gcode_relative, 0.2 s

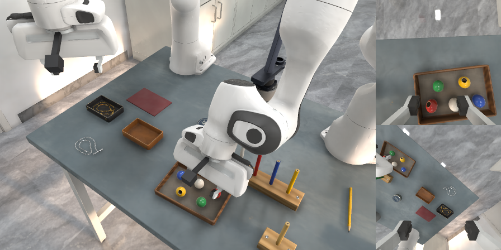R 637 -157 359, 0 4 -100, 71 -70 -3, 80. L 540 139 89, 41 3 -91, 7 -100 0, 55. Camera 879 391 717, -53 -48 -70, -67 74 0

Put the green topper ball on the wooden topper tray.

T1 G91 G1 X0.0 Y0.2 Z0.0
T2 G91 G1 X-6.7 Y-0.1 Z41.0 A0.0 B-0.1 C0.3 S80.0
